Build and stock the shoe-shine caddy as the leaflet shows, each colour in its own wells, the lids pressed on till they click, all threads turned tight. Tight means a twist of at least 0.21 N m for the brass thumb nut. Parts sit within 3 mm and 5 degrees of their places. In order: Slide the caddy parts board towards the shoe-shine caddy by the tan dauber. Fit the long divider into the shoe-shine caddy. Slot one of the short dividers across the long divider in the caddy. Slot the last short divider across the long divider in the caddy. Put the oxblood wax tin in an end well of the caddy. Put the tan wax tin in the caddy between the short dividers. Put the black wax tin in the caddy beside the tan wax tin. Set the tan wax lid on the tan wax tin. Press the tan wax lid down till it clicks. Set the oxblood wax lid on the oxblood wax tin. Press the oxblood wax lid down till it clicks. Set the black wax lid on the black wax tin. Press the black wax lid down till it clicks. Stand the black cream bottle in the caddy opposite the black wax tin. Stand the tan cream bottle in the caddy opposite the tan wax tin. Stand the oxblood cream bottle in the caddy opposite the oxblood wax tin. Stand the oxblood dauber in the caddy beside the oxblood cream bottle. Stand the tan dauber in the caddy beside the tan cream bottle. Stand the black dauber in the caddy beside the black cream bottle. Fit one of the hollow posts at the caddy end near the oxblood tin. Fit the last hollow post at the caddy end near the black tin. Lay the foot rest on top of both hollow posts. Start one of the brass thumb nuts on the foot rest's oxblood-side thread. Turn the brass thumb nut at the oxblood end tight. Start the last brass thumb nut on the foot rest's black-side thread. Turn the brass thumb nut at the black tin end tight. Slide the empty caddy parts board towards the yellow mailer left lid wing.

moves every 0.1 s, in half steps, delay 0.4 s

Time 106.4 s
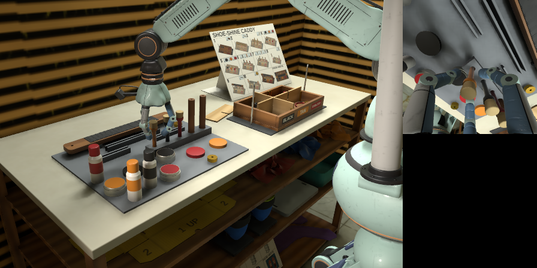C526 R468614491500600500539500592038t500473647i524513647m477514646e541505477

R533446560500472500500
R542468574498468500500
R547484581500464498500
R550498586500464498500
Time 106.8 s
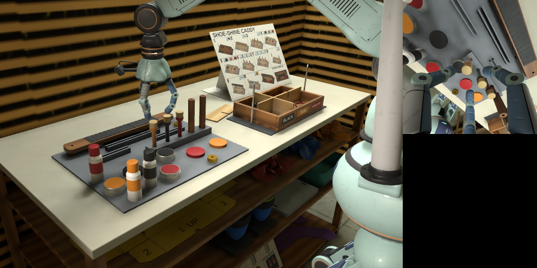C526 R469597493500600501534499594067t500457647i535520647m465521647e547497477

R550506586500466500500
R550508586500466500500
R548508585502464500500
R548510585502464500500
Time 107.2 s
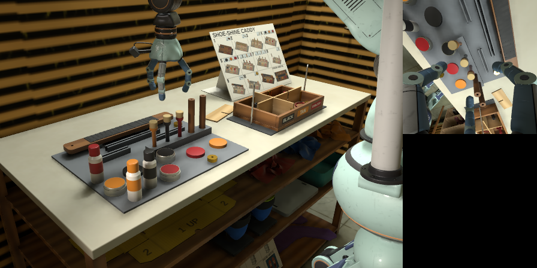C526 R478589508500600500511500599095t500444647i548527647m452528647e554492483

R548512583500464498500
R548516583500466498500
R548520583502466500500
R547524581502464500500
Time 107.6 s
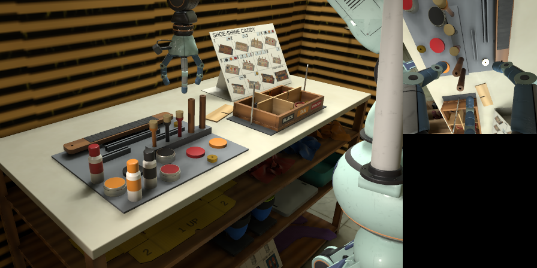C526 R489590527500600500484500599095t500444647i548528647m452528647e559490490

R547532581502464498500
R543540578500464498500
R540548572500464500500
R538560565502466500500
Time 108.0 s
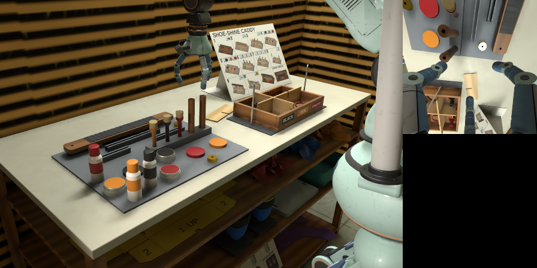C526 R500593545500600500459500591095t500444647i548528647m452528647e563492498

R533568556502466500500
R524572544502468500500
R516572530502472500500
R511564517500476500500
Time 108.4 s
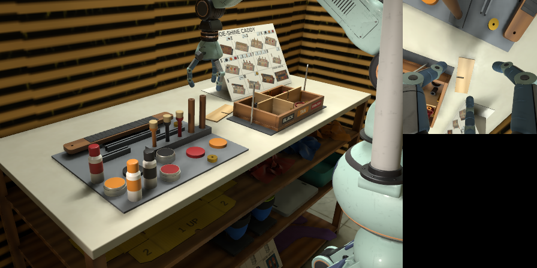C526 R510602562500600499435501576095t500444647i548528647m452528647e564499508

R504550509500482500500
R501538504
R500526500
R500512500
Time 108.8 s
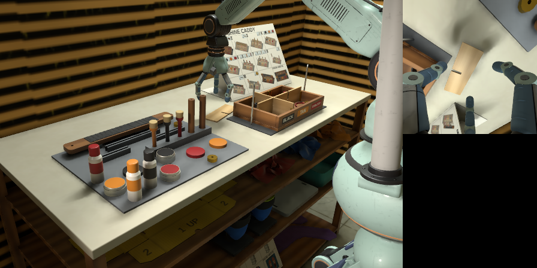C526 R515618572500600500419500559095t500444647i548528647m452528647e563508516

hold
hold
hold
hold
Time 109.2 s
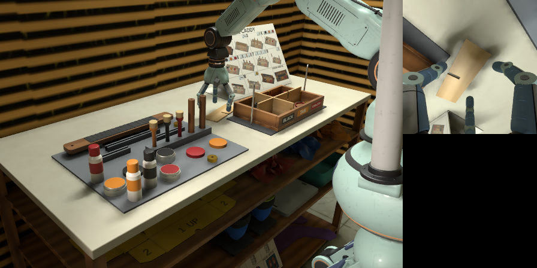C526 R516626574500600500414500552095t500444647i548528647m452528647e562513519

R500512500
R500522500
R500522502
R500514502
hold
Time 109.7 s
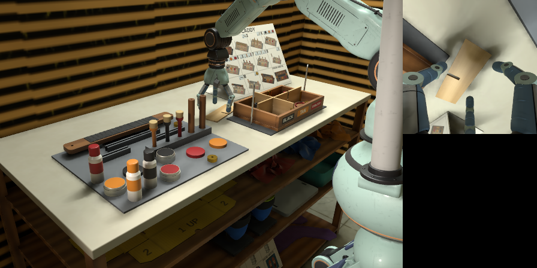C526 R516627574500600500415500552095t500444647i548528647m452528647e562514519

R500502500
hold
hold
hold
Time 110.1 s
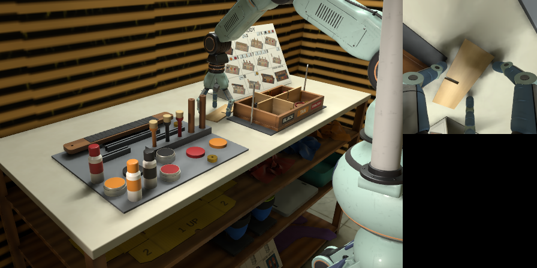C526 R516631574500600500415500552095t500444647i548528647m452528647e561516520

R500502500
R500504500
R500504500
R500504500
R500504500
R500500500
hold
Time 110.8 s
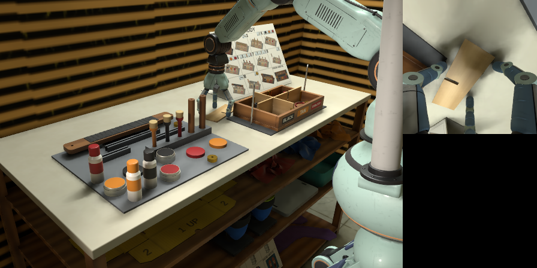C526 R516631574500600500415500552095t500444647i548528647m452528647e561517520

hold
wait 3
Rt500505500i496498500m504497500
hold
Rt500505500i496498500m504497500
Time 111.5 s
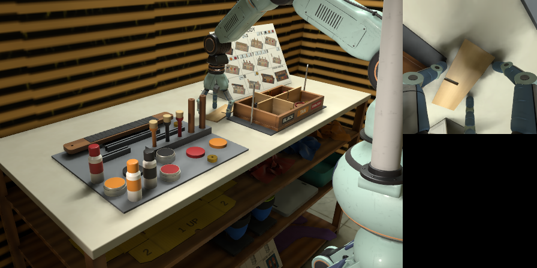C526 R516632574500600500415500552095t500444647i548528647m452528647e561517520

Rt500504500i496497500m505498500
Rt500504500i496498500m504498500
Rt500501500i498499500
Rt500504500i495497500m505497500
Rt500502500i497498500m503498500
Rt500504500i495497500m504498500
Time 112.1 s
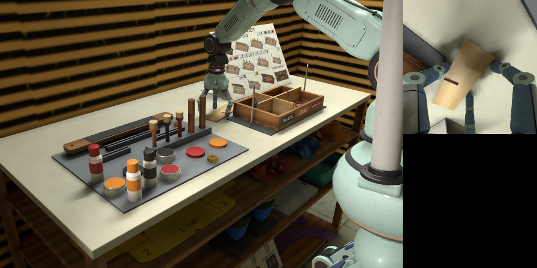C526 R516632574500600500415500552085t500449647i544525647m456525647e561517520

R495500497502498500500t500501500i501501500m499501500
R487500493m498501500
R482500490500494498500t500499500
R478500487500488498500
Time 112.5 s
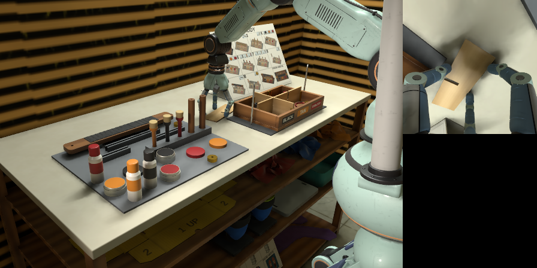C526 R516632574500600500415500552076t500453647i539523647m461522647e561517520

R479500485500480500500
R479500481500474502500
R484502480500472500500
R488500481500472500500
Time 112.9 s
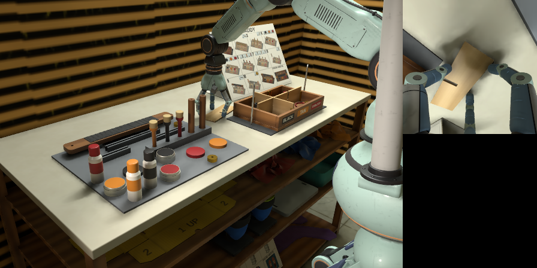C526 R513631572501600501413500549077t500453647i540524647m460523647e560517519

R489500483500472500500
R491500484500470500500t500501499
R495502485500470500500
R495502487500470502500i501499500
